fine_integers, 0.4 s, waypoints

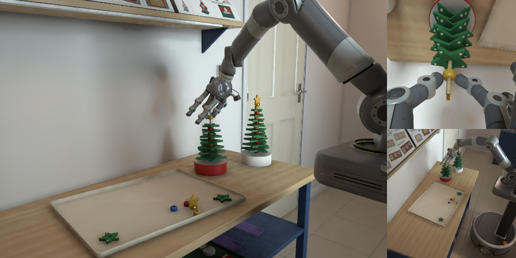R 770 4 266, 47 6 -88, -14 99 0, 18, tips 0 -26 176, 30 103 172, 0 16 178, -30 102 173. Base. Camera -318 916 482, 78 -59 -20, -60 -80 -1
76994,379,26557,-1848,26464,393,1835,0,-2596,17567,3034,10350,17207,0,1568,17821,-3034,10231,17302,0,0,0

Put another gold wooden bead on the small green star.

76965,340,24367,-1848,26438,392,317,0,-2098,17385,3034,10250,17207,0,864,17520,-3034,10240,17294,11,2,1
